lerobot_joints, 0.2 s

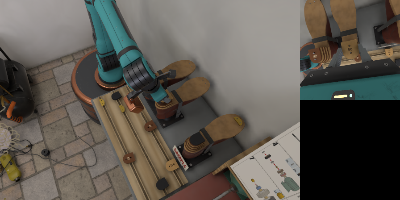R joints 13 0 99 27 83 83, 662 -34 988, 8 45 -89, 99 -17 0, 49. Camera 982 -348 1707, -40 31 -86, 61 79 0
{"j1.pos": 12.9, "j2.pos": 0.3, "j3.pos": 99.1, "j4.pos": 27.3, "j5.pos": 82.9, "j6.pos": 82.9, "grip.pos": 45}

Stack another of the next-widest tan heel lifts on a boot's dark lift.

{"j1.pos": 12.9, "j2.pos": 0.5, "j3.pos": 100.9, "j4.pos": 27.4, "j5.pos": 81.0, "j6.pos": 82.1, "grip.pos": 36}
